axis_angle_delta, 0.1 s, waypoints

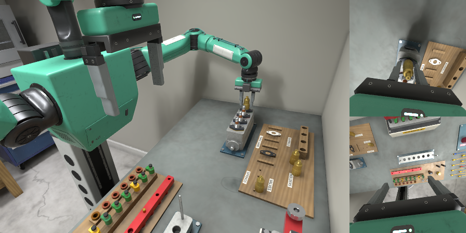R 465 -186 474, 0 0 -100, 0 -100 0, 110. L 521 476 146, 0 0 -100, 100 0 0, 37. Base. Camera 674 -411 592, -47 73 -50, 87 49 -9

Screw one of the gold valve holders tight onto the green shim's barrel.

right position: 0.0 0.0 0.0; rotation: 0.67 -0.74 -0.08 0.1
left position: 0.0 0.0 0.1; rotation: 0.00 0.00 1.00 39.0
base: 0.1 0.0 0.0
